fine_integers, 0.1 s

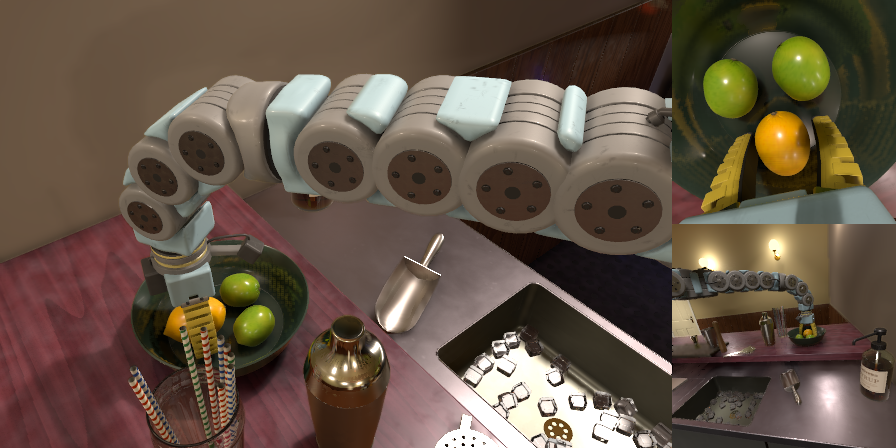R 619 453 100, 0 0 -100, -97 26 0, 68. Base. Camera 120 615 703, 59 -47 -65, -62 -78 0
61904,45306,10031,19114,-24918,2,6798,0,0,0

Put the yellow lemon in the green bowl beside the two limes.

61825,45368,12831,19120,-24917,6,6744,-4,-6,-1
